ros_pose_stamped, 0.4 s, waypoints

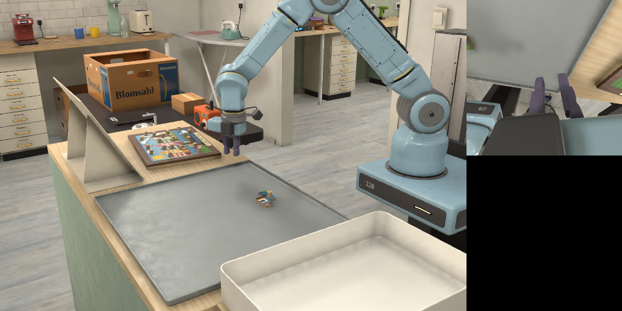R 500 -259 944, 0 0 -100, 44 -90 0, 21. Base. Camera 1133 840 1417, -46 -81 -36, -86 50 -2
pose: {position: {x: 0.5001, y: -0.2594, z: 0.9436}, orientation: {x: 0.974, y: 0.226, z: -0.002, w: 0.002}}
gripper: {position: 0.0206}
base: {forward: 0.0000, left: 0.0000, turn_left: 0.000}

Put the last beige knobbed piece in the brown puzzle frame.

pose: {position: {x: 0.5007, y: -0.0957, z: 0.9336}, orientation: {x: 0.992, y: 0.125, z: -0.002, w: 0.002}}
